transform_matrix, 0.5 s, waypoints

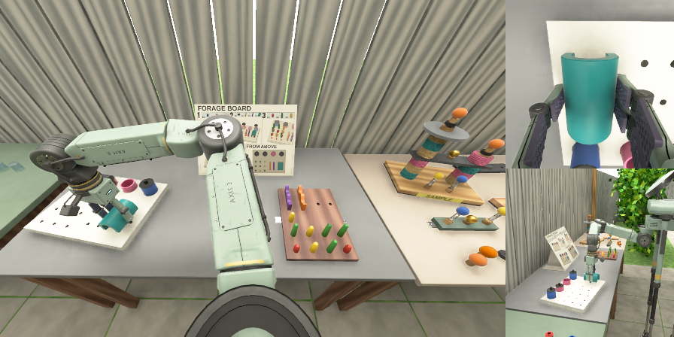R 550 428 69, 0 0 -100, 18 98 0, 56. Base. Head 0 42. Camera 239 0 553, 74 0 -67, 0 -100 0
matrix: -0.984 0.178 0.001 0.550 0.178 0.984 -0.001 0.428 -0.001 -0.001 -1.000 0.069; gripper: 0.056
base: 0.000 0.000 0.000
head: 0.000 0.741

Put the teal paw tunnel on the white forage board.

matrix: -0.984 0.177 0.001 0.551 0.177 0.984 -0.002 0.428 -0.001 -0.001 -1.000 0.054; gripper: 0.047
head: 0.002 0.741
